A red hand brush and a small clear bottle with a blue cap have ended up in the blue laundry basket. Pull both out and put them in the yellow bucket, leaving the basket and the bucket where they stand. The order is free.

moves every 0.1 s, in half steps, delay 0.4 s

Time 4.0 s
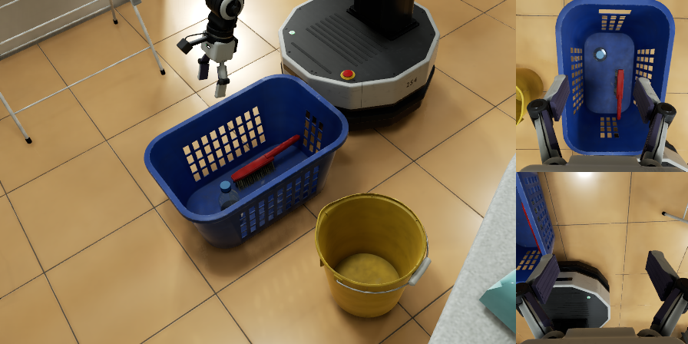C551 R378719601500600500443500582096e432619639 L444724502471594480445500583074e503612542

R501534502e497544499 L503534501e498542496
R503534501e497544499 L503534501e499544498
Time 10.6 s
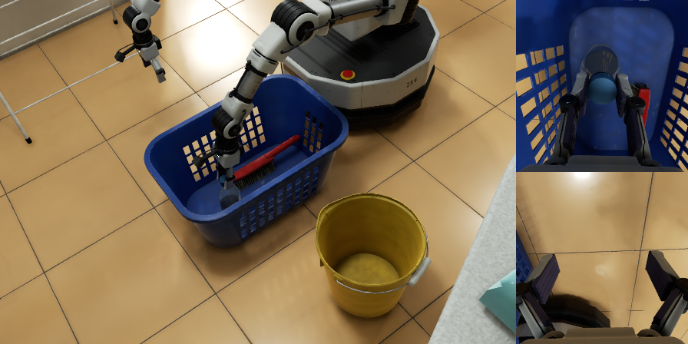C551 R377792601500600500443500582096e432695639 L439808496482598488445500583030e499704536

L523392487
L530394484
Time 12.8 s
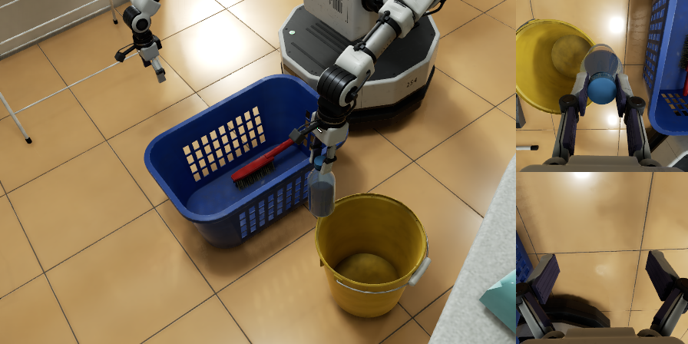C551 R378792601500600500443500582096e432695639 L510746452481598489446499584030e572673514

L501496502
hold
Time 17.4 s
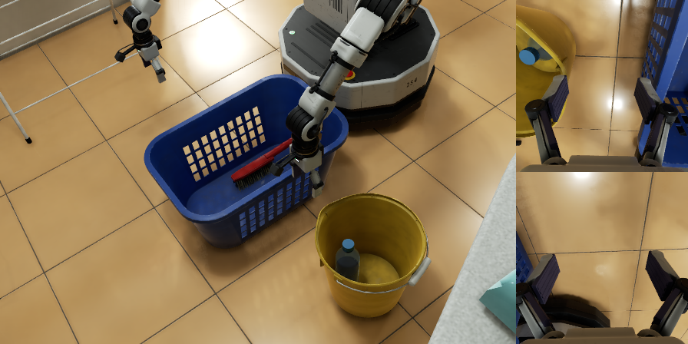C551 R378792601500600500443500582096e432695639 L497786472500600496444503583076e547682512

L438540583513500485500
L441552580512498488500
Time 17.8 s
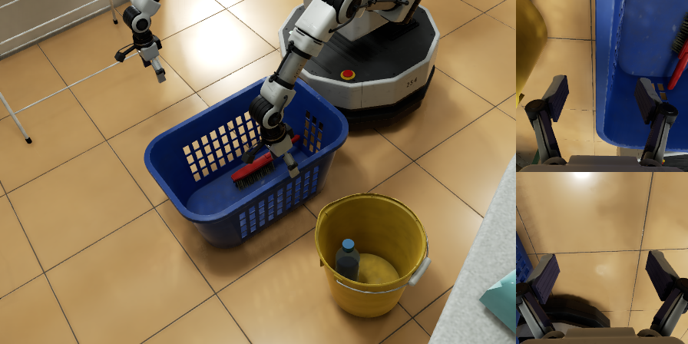C551 R377792601500600500443500582096e432695639 L483788490516599505443505582076e524683524

L444568569508500494500
L448572567508498494500
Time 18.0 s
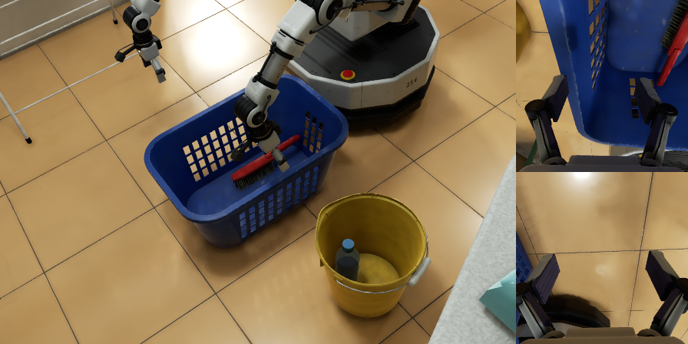C551 R377792601500600500443500582096e432695639 L478792497520598508444505583076e515687529

L448574567506498495500
L447574565506498495500
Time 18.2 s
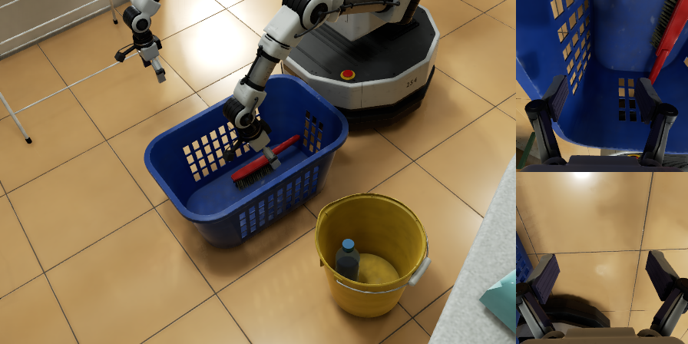C551 R377792601500600500443500582096e432695639 L470799507525596511444505582076e506693534

L449572564506500495500
L453566560506500495500
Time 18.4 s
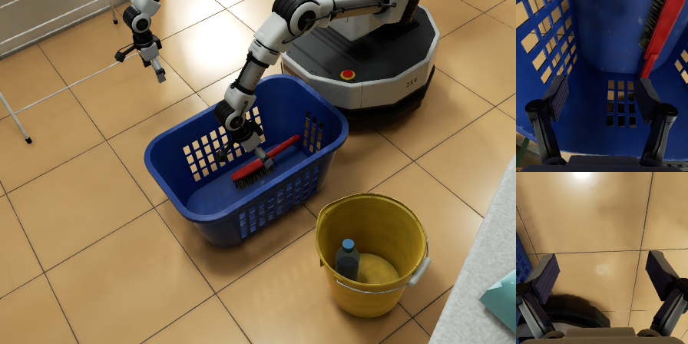C551 R377792601500600500443500582096e432695639 L465807514528595514444505582076e500700538

L461558552505498497500
L467548542504498498500
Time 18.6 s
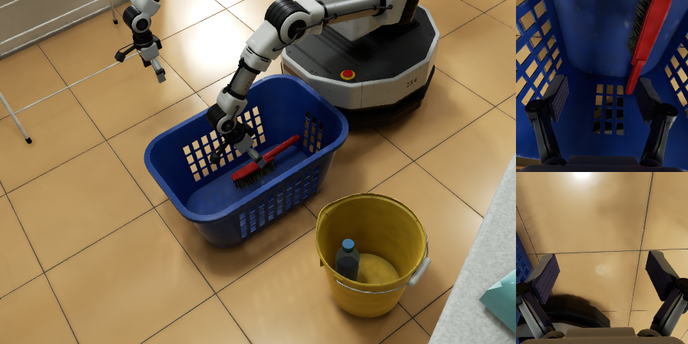C551 R377792601500600500443500582096e432695639 L459815521531594516443505582076e494709542

L474536534504500498500
L485522520
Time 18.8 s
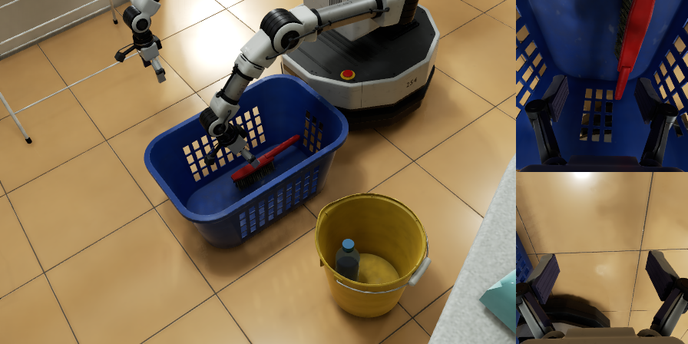C551 R377792601500600500443500582096e432695639 L454822528534592518443505582076e490718545

hold
hold
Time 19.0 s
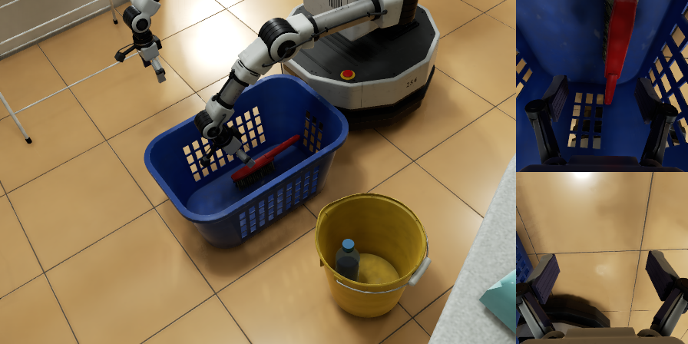C551 R377792601500600500443500582096e432695639 L450828533535592519443505582076e488728548

hold
L500526500
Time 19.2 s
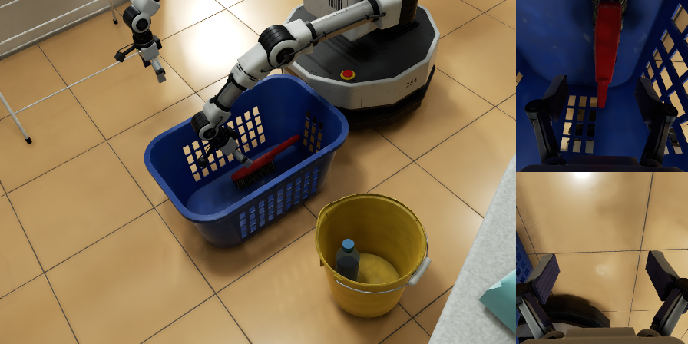C551 R377792601500600500443500582096e432695639 L447831536536591520443504582076e487735550

L499554498
L504570500500498500500
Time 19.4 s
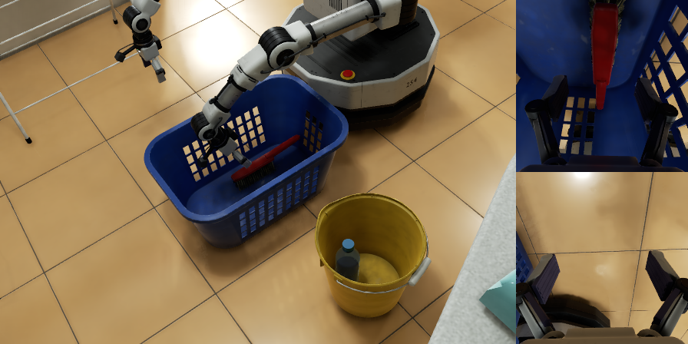C551 R377792601500600500443500582096e432695639 L447832536536591520443504582076e486736550

L505566502
L506558504
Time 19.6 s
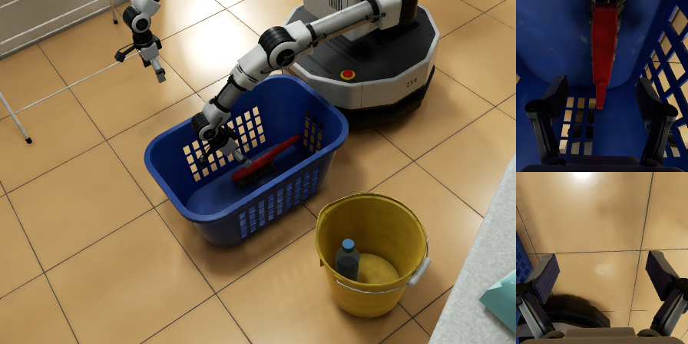C551 R377792601500600500443500582096e432695639 L447832536536591520443504582076e486736550

L508548503
L508534503
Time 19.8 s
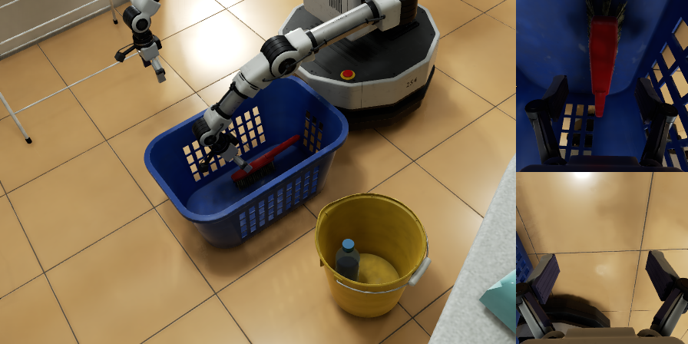C551 R377793601500600500443500582096e432695639 L447839536536591521443504582076e487743550

L506522504
L504510503
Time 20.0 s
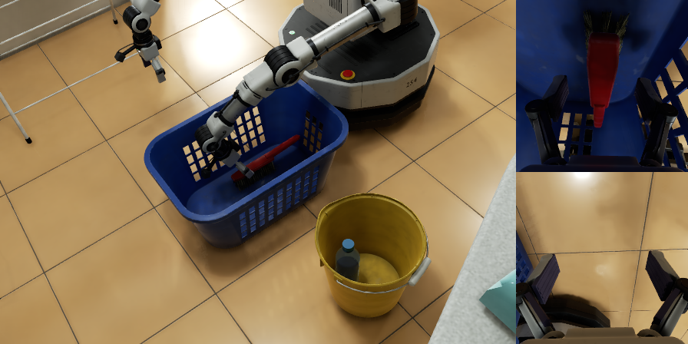C551 R377792601500600500443500582096e432695639 L447847536536591521442504582076e489752550

L504502503
hold
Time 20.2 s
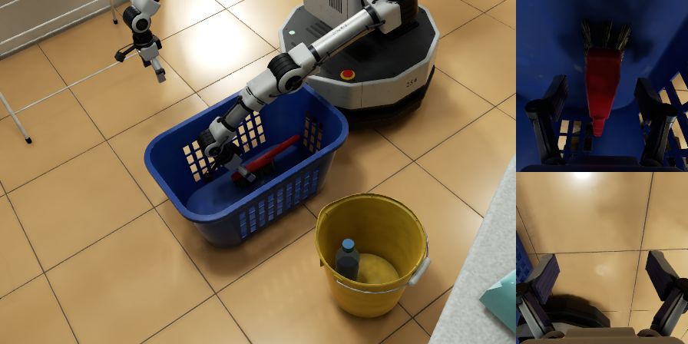C551 R377792601500600500443500582096e432695639 L448852536536591521442504582076e490760551

L503496501500500500460
L503498501500500500460
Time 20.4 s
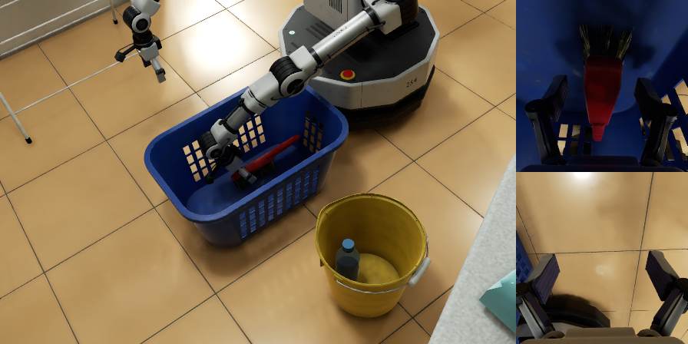C551 R377792601500600500443500582096e432695639 L448854537536591521442504582076e491763551

L503498501500500500460
L501498502500500500460
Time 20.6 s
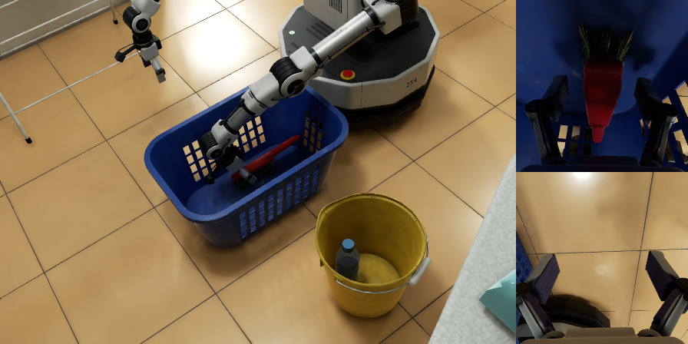C551 R377792601500600500443500582096e432695639 L448854537536591521442504582076e491764551

L501498502500500500464
L503498501
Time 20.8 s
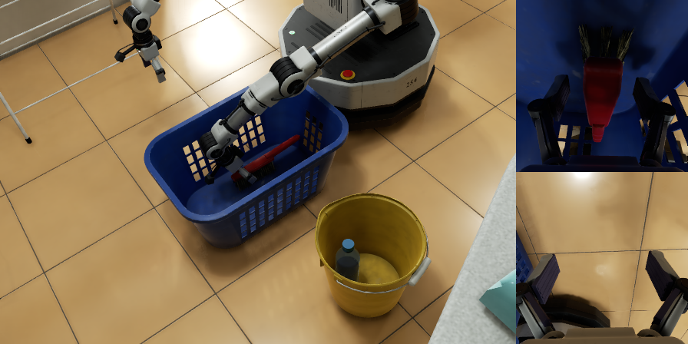C551 R377792601500600500443500582096e432695639 L448854537536591521442504582066e491764551

hold
hold
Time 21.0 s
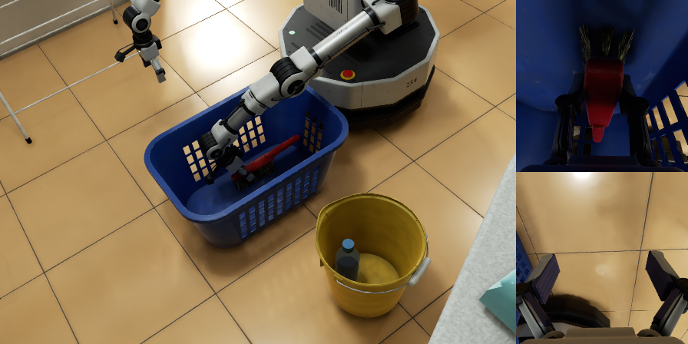C551 R377792601500600500443500582096e432695639 L448854537536591521442504582036e492764551

hold
hold
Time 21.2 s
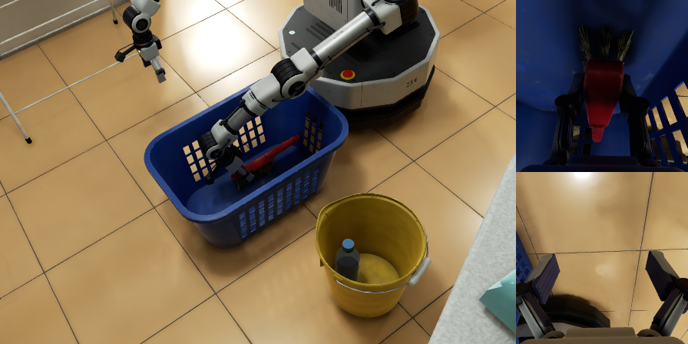C551 R377792601500600500443500582096e432695639 L448854537536591521442504582036e492766552

hold
hold
